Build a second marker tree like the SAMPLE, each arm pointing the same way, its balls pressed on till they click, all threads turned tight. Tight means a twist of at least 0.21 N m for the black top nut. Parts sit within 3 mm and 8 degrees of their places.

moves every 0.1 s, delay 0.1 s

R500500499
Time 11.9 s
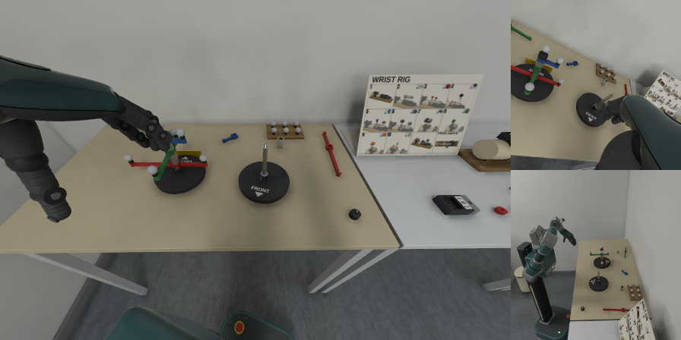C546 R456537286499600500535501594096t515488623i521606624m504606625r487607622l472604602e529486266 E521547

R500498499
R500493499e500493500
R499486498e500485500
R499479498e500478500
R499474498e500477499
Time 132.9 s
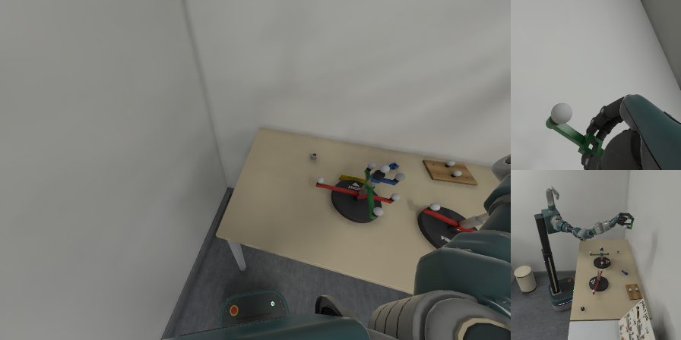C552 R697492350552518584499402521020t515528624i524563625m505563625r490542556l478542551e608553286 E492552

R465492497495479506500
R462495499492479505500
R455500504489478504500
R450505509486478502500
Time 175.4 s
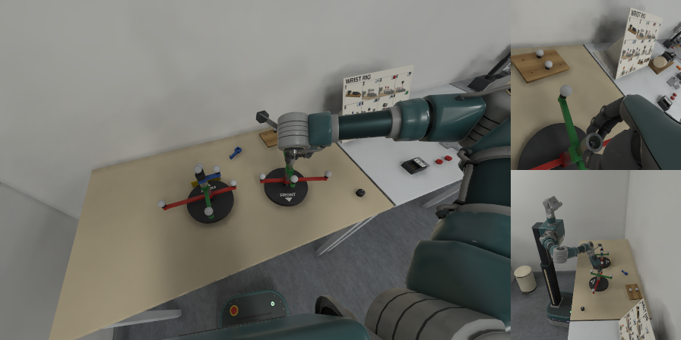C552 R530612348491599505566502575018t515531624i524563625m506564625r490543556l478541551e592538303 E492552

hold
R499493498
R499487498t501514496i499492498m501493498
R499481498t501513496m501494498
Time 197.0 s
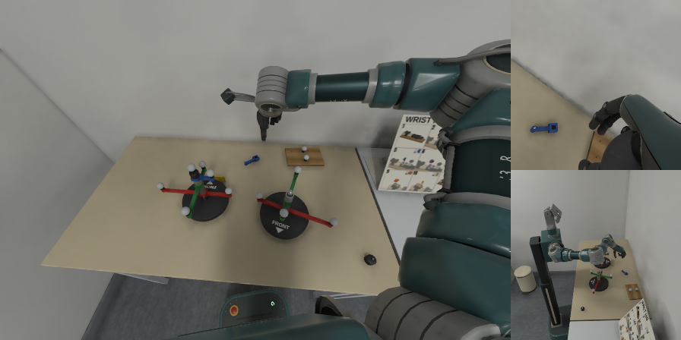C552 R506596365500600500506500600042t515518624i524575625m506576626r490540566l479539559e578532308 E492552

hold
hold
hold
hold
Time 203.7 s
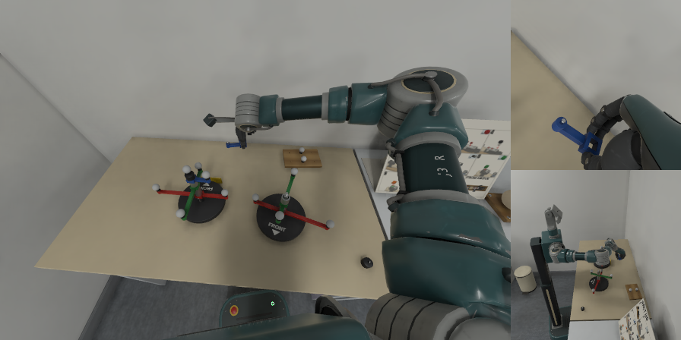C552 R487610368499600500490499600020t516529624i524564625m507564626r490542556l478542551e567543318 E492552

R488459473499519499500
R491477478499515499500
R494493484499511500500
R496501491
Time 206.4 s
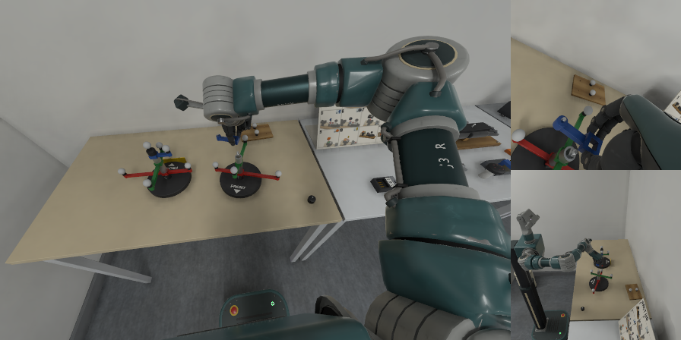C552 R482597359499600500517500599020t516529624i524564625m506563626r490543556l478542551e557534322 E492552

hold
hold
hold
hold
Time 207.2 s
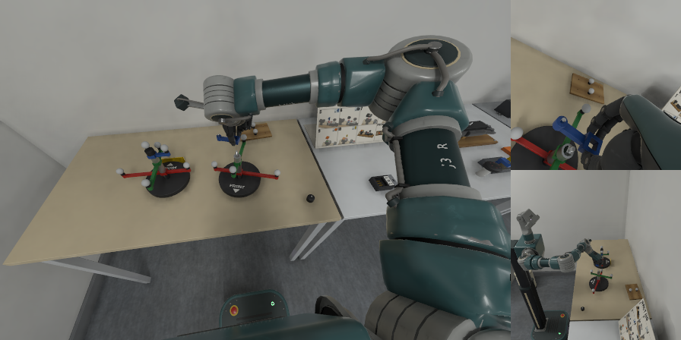C552 R483597358499600500517500599020t516529624i524564625m506563625r490543556l478542551e559533319 E492552

hold
R499504499501499500500
R499509499
R499514500503497500500
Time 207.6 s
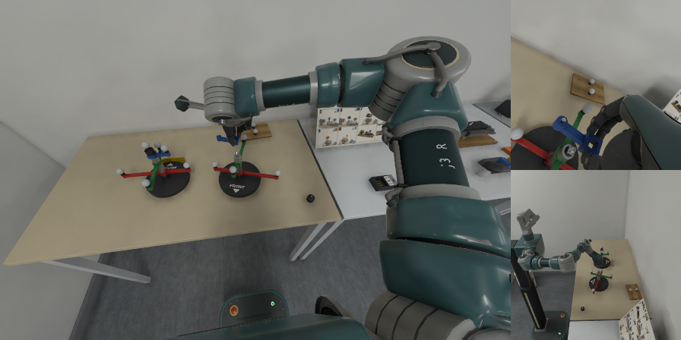C552 R483598358499600500516500599020t516529624i524564625m506563625r490543556l478542551e559533318 E492552

R498516501504496500500
R499518501
R499518500502498500500
R499515499
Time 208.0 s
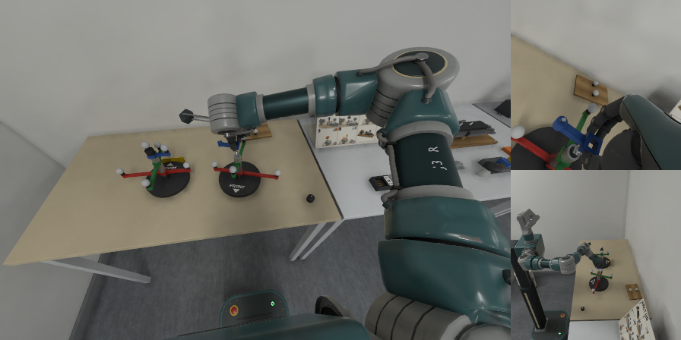C552 R483605359499600504512496599020t516529624i524564625m506563625r490543556l478542551e559537319 E492552

R499513498
R499510498t500525492
R499507499
hold
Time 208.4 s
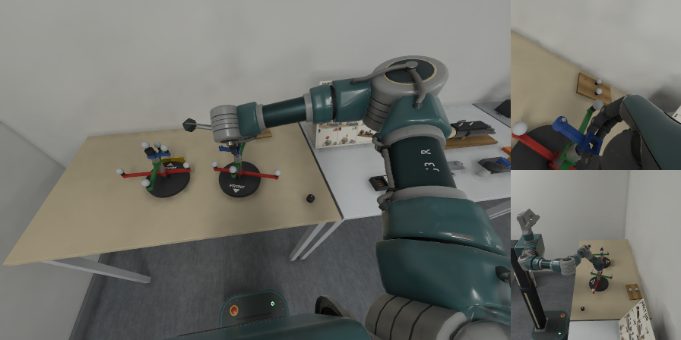C552 R483610359499600505511495599020t515528624i523564625m506563625r490543556l478542551e559540320 E492552

R499500499
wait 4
R500499499
hold
hold
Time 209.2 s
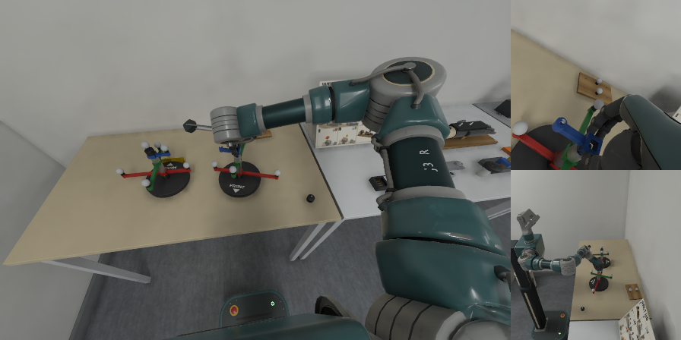C552 R483610359499600505512495599020t515528625i523564625m506563625r490543556l478542551e559540320 E492552

hold
hold
R498502499
R498504498
R498506498
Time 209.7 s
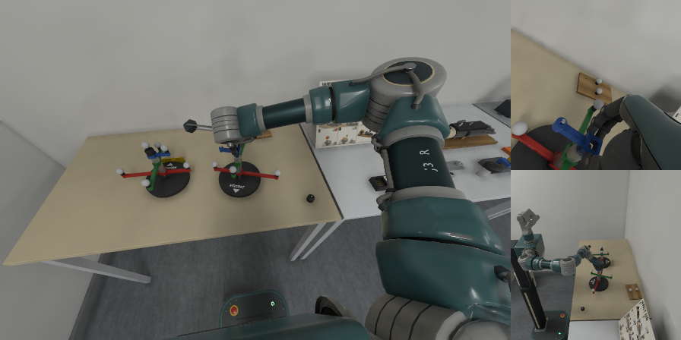C552 R483611359499600505512495599020t515528625i523564625m506563625r490543556l478542551e559540320 E492552

R499505499
R499505499t502525491i499490497
R500505499
R499506498
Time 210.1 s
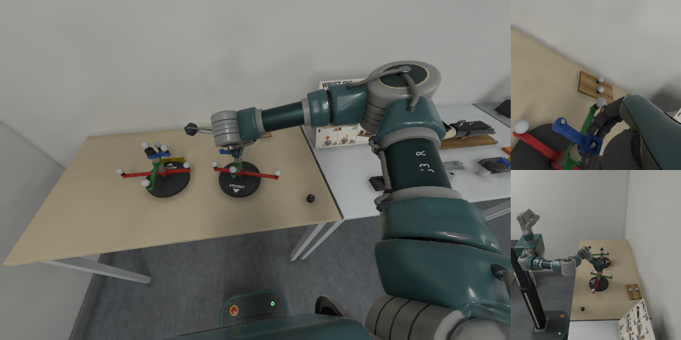C552 R483613359499600505512495599020t515528624i524564625m506563625r490543556l478542551e558542320 E492552

R499506499
R499506499
R499505499
R499503498
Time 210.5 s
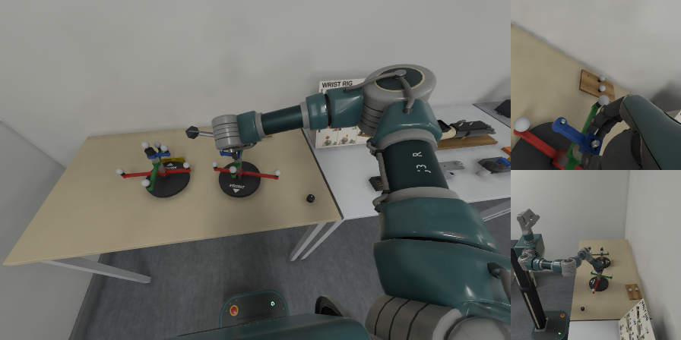C552 R483616359499600505512495599020t515529624i524564625m506564625r490543556l478542551e558543321 E492552

hold
hold
Rt502520494i499491498m499489496
R499501499t501508498i500497499m500496498
Rt500499500i500501500m500501500
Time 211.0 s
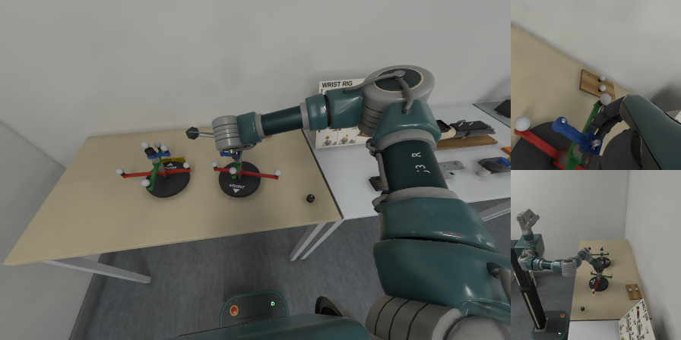C552 R483616359499600505512495599020t515529624i524565625m506564626r490543556l478542551e558544321 E492552

Rt500499500
Rt500498500i500502500m500501500
Rt500498500i500502500m500502500
Rt500495500i500505500m500506500r500500501l500500501
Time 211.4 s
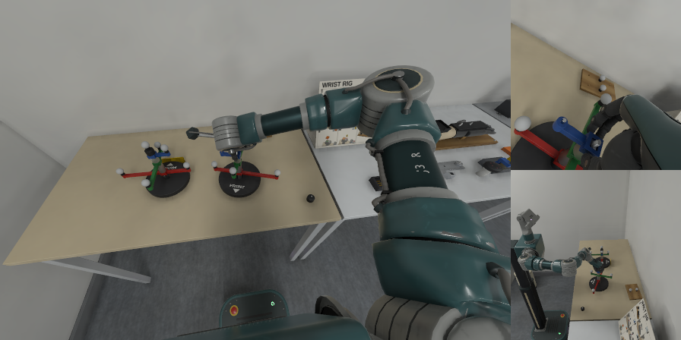C552 R483616359499600505512495599025t515526624i524567625m506566626r490543556l478542551e558544321 E492552

Rt500493500i500508500m500509500r500498503
Ri500506500m500507500r500497504l501498505
Rt500497500r500497504l500499503
Rr500499506l501497504
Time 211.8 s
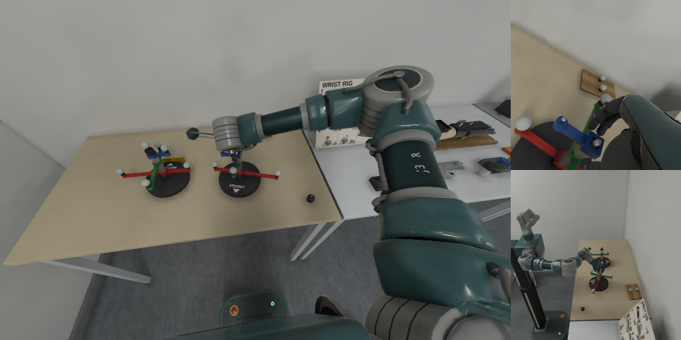C552 R483616359499600505512495599040t515520624i524574625m506575626r490540560l479540554e558544321 E492552

Rl501498503
hold
Rr500500502
Rl500501501
Rm500499499
R499498499
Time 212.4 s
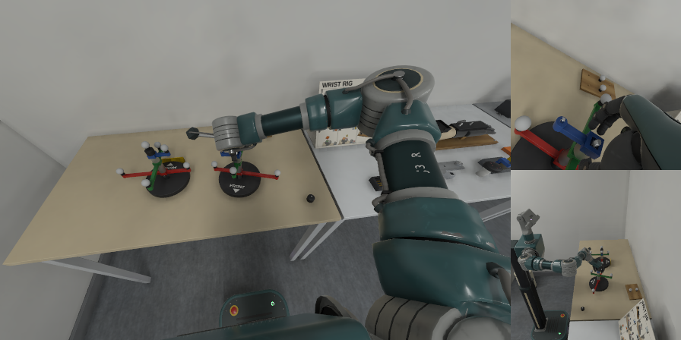C552 R483616359499600505512495599040t515519624i524574625m506575626r490540566l479539558e558544321 E492552

R499490498l500500501
R501480498l500500501
R513477498500501500500
R528481497500503499500
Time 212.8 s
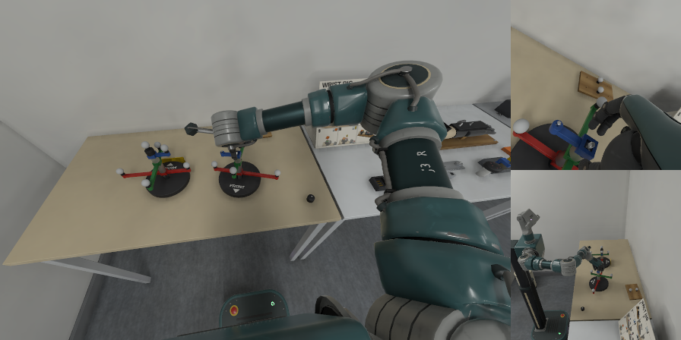C552 R483611359499600505512495599040t515519624i524574625m506574625r490540566l479539559e559542320 E492552

R544493495499504500500
R553505493498505500500
R556516491498505500500
R553521489497505499500
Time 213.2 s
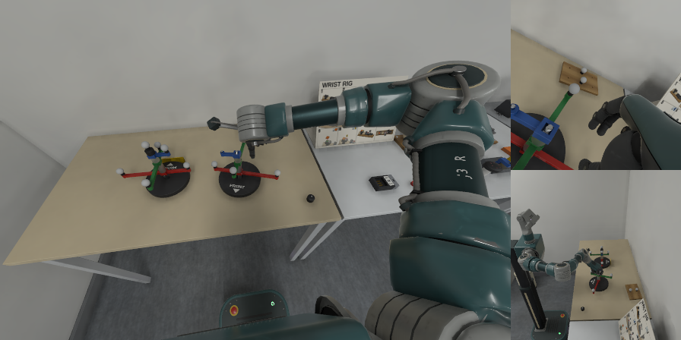C552 R501610357499600503518497598040t515519624i524574625m506574625r490540566l479539560e573540315 E492552

R545525488497504499500
R536527489498504499500e525511485
R522527491
R511522495
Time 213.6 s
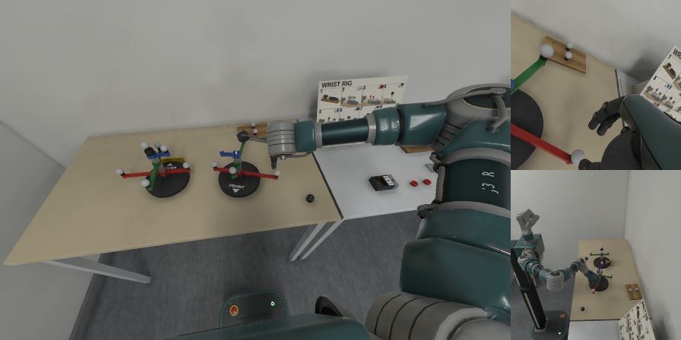C552 R518620353500600500523500597040t515519624i524574625m506574625r490540566l479539560e587545308 E492552

R502514497
R500505499
hold
hold
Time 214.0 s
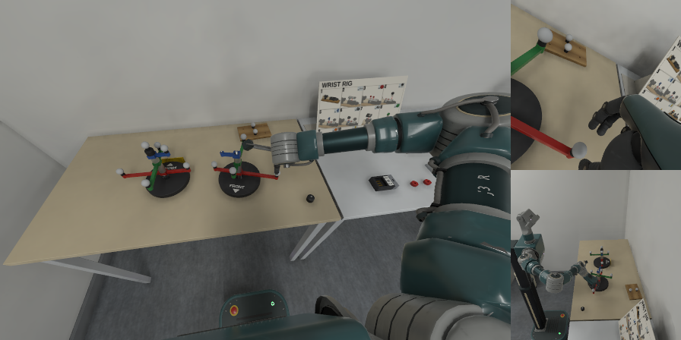C552 R520625352500600500523500597040t515519624i524574625m506574625r490540566l479539560e589547307 E492552

hold
R499506499
R500513498499500501500
R500519498
R500518499
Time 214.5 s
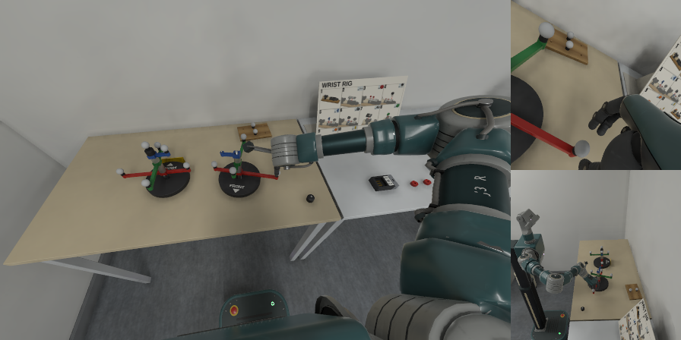C552 R520629352500600499523501597040t515519624i524574625m506574625r490540566l479539560e588549307 E492552

R499515499
R499510498
hold
R499501499
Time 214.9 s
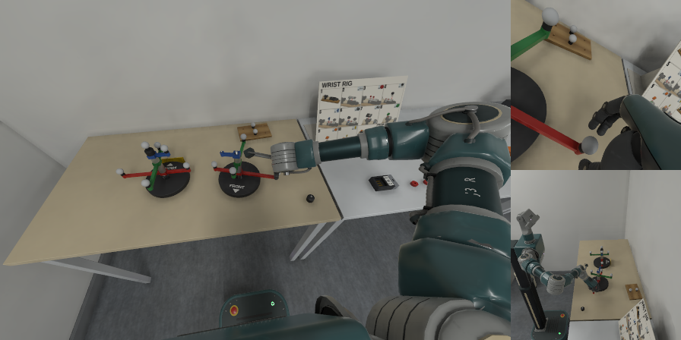C552 R521634352500600499523501597040t515519624i524574625m506574625r490540566l479539560e588552308 E492552

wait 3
Rt500505500i499495500m500496500
hold
Rt500505500i500495500m500496500
Rt500504500i500495500m500496500
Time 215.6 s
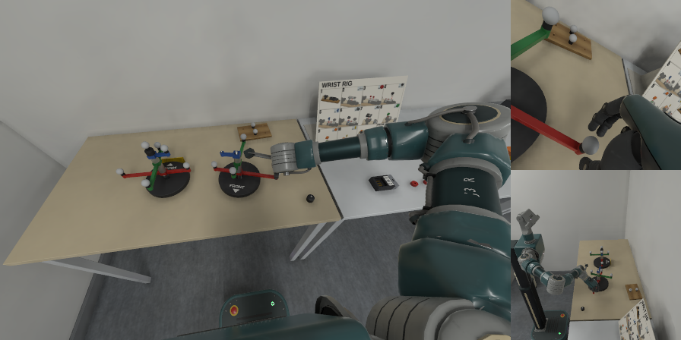C552 R520634352499600499523501597033t515523624i523571625m506571625r490540566l479539560e588552308 E492552

Rt500504500i500496500m500496500
Rt500504500i500495500m500496500
Rt500505500i500495500m500496500
Rt500505500i500495500m500496500
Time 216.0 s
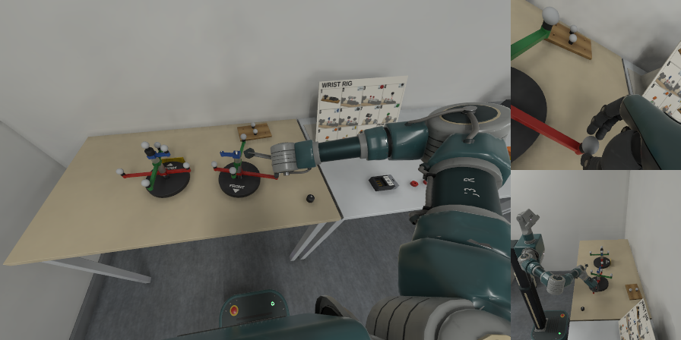C552 R520634352499600499523501597024t515527625i524565625m506566625r490540566l479539560e588552308 E492552

Rt499500500i500499500m500496501
Rt500502499i500499499m500501500
Rt500508498i499496499m500499499r500501499l500500499
Rt501514497i499494499m500497498r500500497l500500497
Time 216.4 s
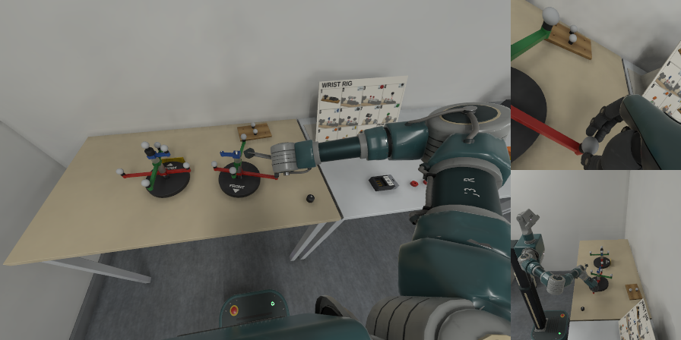C552 R520634352499600499523501597020t515528625i524563625m506563626r490540566l479539560e588552308 E492552

Rt501512497m500495498l501500497
Ri499493498r500500497l501501497
Rr500500497l501501497
Rm499495498r500500497
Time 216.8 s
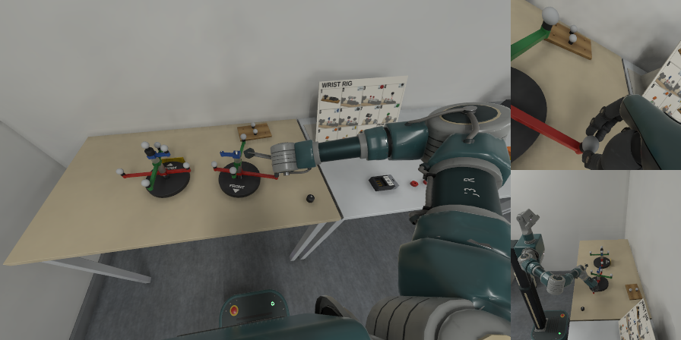C552 R520634352499600499523501597018t515531624i524563626m507564625r490540563l479539556e588552308 E492552

Rt501511497r500500497l500500498
Rt501512497r500500497l500500498
Ri499493498l500500498
Rr500501498l500501498
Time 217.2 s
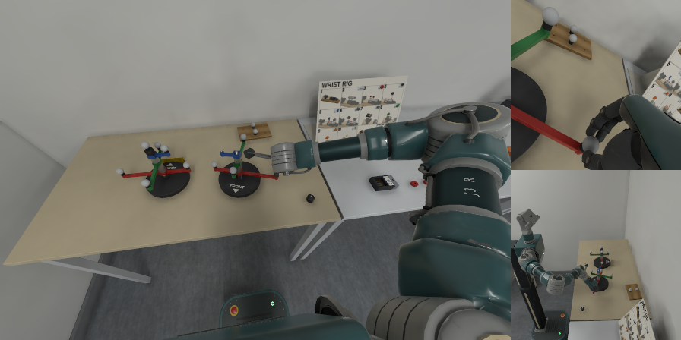C552 R520634352499600499523501597017t515530624i524562626m506563625r491540559l479540553e588552308 E492552

Rt502513496m500495498
hold
R499500500r499501499l500501499
hold
Rt501513496i498492497m500494498r499501499
R499499499t501514496r500502499
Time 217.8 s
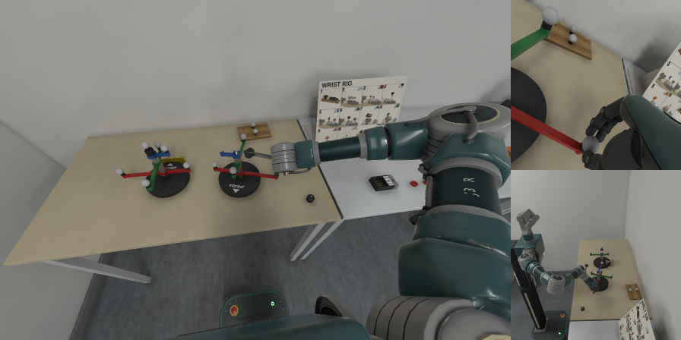C552 R520635352499600499523501597017t515530624i524562625m506563625r490542556l478542551e588552308 E492552

hold
Rt502514496
hold
Rt501507498i500496499m500497499
Rt499500500i500499500m500499500
Rt500499500i500501500m500501500
Rt500499500i500502500m500502500
Rt500499500i500503500m500503500
Rt500498500i500503500m500503500
Rt500492500i500508500m500508500r500498504l500499503
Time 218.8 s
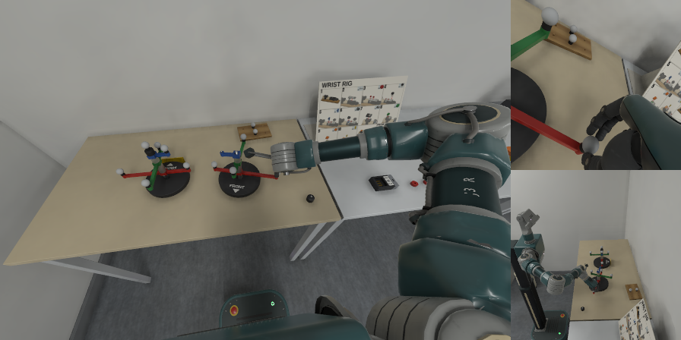C552 R520634352499600499523501597022t515528625i524565625m506566625r490543556l478542551e588552308 E492552

Rt500489500i500511500m500511500r500499504
Rr500498507l501498506
Rl500499504
Rr500499505l500500503
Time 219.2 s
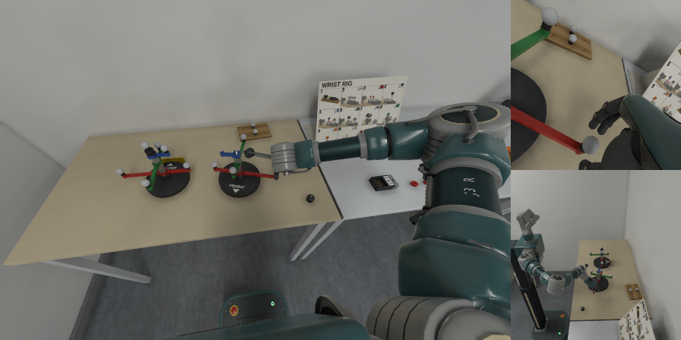C552 R520634352499600499523501597043t514518625i524576626m506576625r490541562l479540556e588552308 E492552

Rr500500502l500500502
Rt501500500r500500502
hold
R499499499l500500501
hold
R499493499
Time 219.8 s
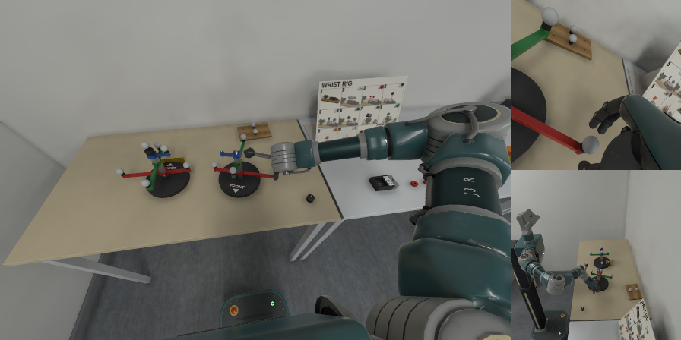C552 R520634352499600499523501597045t515517625i524577626m506577625r490540566l478540559e588552308 E492552

R499482499
R507475496500505500500
R521475491500514499500
R535484485500524499500
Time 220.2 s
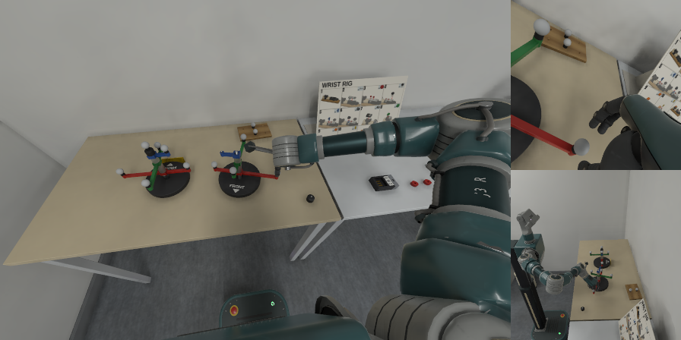C552 R522628352499600499528501596045t515517625i524577626m506577625r490540566l478540559e589550307 E492552

R544495481500531500500e518499485
R548506477500535500500e517505485
R548513474500536499500e516507486
R543518473500534499500
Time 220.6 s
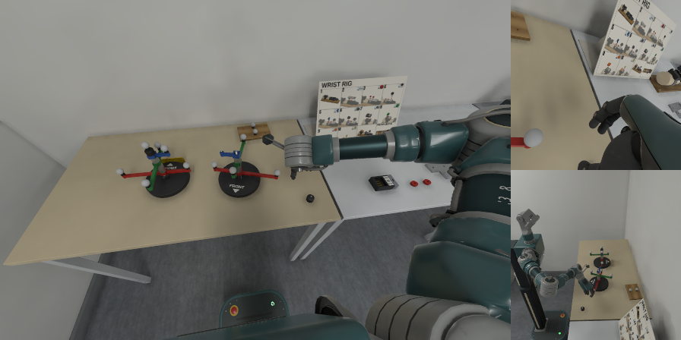C552 R540626344499600500565501576045t515517625i524577626m506577625r490540566l478540559e596549301 E492552

R536523474500530499500
R526526479500523499500
R515524487500514499500
R506517494500507499500
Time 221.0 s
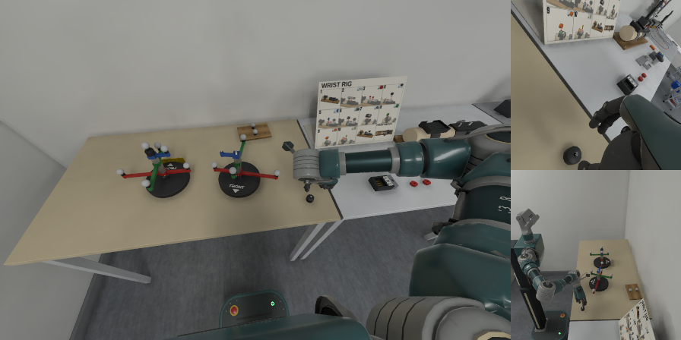C552 R553636335500600500588500547045t515517625i524577626m506577625r490540566l478540559e600554297 E492552

R501509497
R499502499500500500500
hold
R499499499
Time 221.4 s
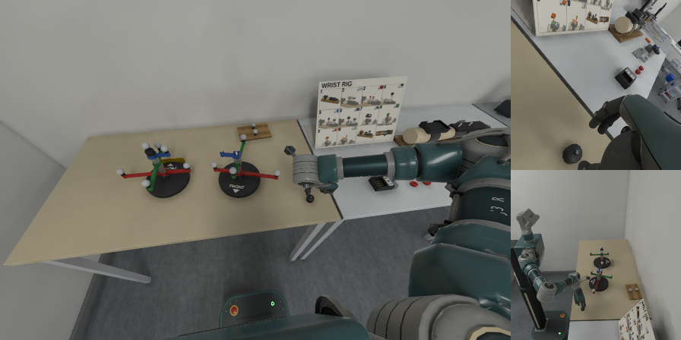C552 R554639334500600500590500544045t515517625i524577626m506577625r490540566l478540559e600557297 E492552

R499501499
R499507498
R498514498
R498521497
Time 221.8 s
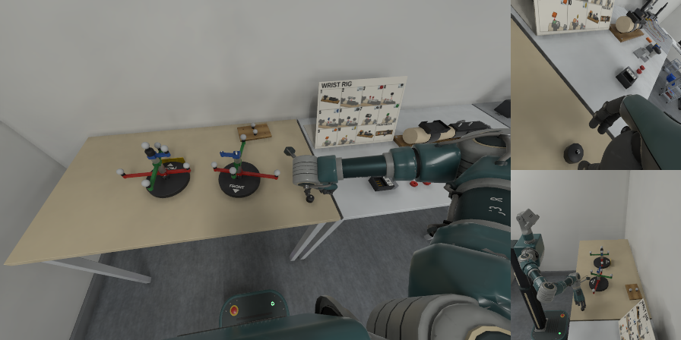C552 R554641334500600500590500544045t515517625i524577626m506577625r490540566l478540559e600557297 E492552

R498525497
R499525498500500501500
R499521498
R499515499
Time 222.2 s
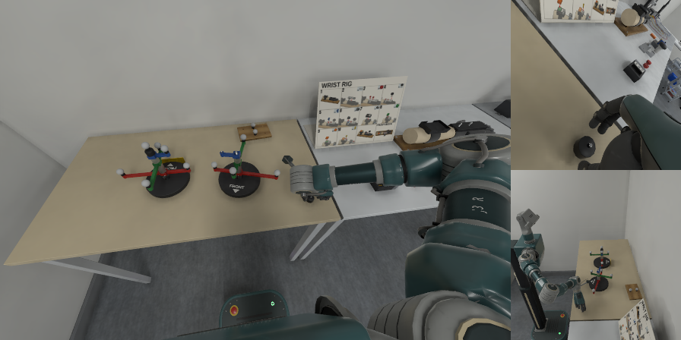C552 R554651334500600500590500544045t515517625i524577626m506577625r490540566l478540559e597561299 E492552

R499510499
hold
hold
R499499499
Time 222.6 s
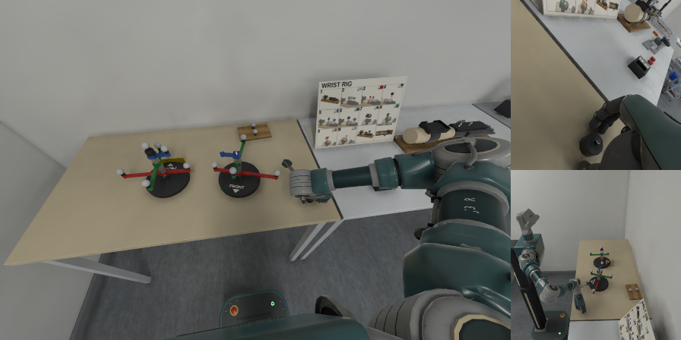C552 R554655334500600500590501544045t515517625i524577626m506577625r490540566l478540559e596564300 E492552

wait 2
Rt500505500i500495500m500496500
hold
Rt500505500i500495500m500496500
Rt500505500i500494500m500496500
Ri500494500m500496500
